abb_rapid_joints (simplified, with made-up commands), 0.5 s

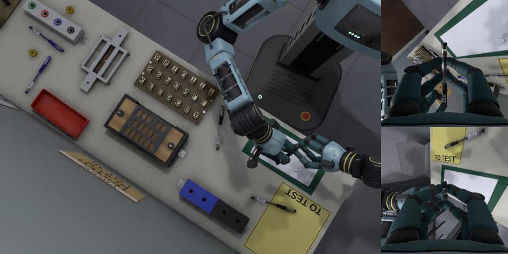R joints 30 34 -28 113 75 -84 140, 458 -68 177, 11 66 -74, -2 -74 -67, 3, tips 18 -10 130, 19 10 130, -19 4 130, -19 -5 130. L joints 39 39 -55 111 82 -62 -85, 409 -15 124, -2 -74 -67, 72 45 -53, 3, tips 19 9 130, 19 -10 130, -19 -9 130, -19 9 130. Torso joints 712. Base. Camera 594 -286 1186, -10 -5 -99, -40 91 -1
T_ROB_R: MoveAbsJ [30.3,34.3,-28.0,113.0,74.9,-84.1,140.0], v10, fine, tool0;
T_ROB_R: g_MoveTo 3.2;
T_ROB_R: Set_thumb [18.2,-9.6,130.0];
T_ROB_R: Set_index [18.6,9.8,130.4];
T_ROB_R: Set_middle [-18.6,4.5,129.6];
T_ROB_R: Set_ring [-18.6,-4.7,129.8];
T_ROB_L: MoveAbsJ [38.8,38.6,-55.0,111.2,82.5,-61.5,-84.7], v10, fine, tool0;
T_ROB_L: g_MoveTo 2.6;
T_ROB_L: Set_thumb [18.7,8.9,130.3];
T_ROB_L: Set_index [18.6,-9.9,130.3];
T_ROB_L: Set_middle [-18.6,-9.5,130.2];
T_ROB_L: Set_ring [-18.6,9.4,130.1];
Set_torso [712.4];
Set_base [0.0,0.0,0.0];

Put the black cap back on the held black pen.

T_ROB_R: MoveAbsJ [26.9,34.4,-29.4,116.7,72.2,-82.1,141.8], v50, fine, tool0;
T_ROB_R: g_MoveTo 0.0;
T_ROB_R: Set_thumb [18.2,15.3,115.6];
T_ROB_R: Set_index [19.6,-29.6,97.9];
T_ROB_R: Set_middle [-18.6,-30.4,100.2];
T_ROB_R: Set_ring [-18.6,30.6,100.4];
T_ROB_L: g_MoveTo 0.0;
T_ROB_L: Set_thumb [18.7,-15.6,115.9];
T_ROB_L: Set_index [18.6,29.4,97.9];
T_ROB_L: Set_middle [-18.6,27.9,101.7];
T_ROB_L: Set_ring [-18.1,-26.9,102.7];
